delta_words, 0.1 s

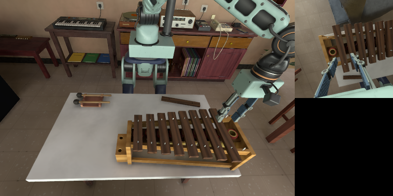R 317 392 314, -5 100 -1, -99 -5 -8, 52. Base. Camera 1376, 4 71 71, 100 -5 0

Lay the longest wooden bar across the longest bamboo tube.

R left 10 up 1 away 38 ccw 8 B500500500
